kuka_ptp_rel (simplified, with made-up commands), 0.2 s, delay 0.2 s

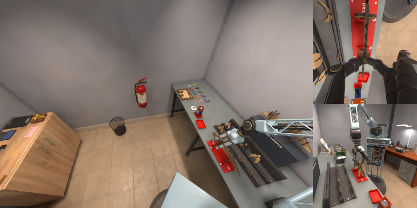R joints 36 45 38 118 -37 28 -110, 634 -12 156, 3 16 -99, -72 69 9, 7, tips 0 -16 175, 30 103 173, 0 14 177, -30 95 176. Torso joints 680. Base. Camera 8 247 979, 59 39 -71, 55 -83 0

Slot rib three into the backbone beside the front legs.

PTP_REL {A1 -0.10, A2 0.03, A3 -0.03, A4 -0.05, A5 -0.02, A6 0.03, A7 0.07}
GRIP(0.0)
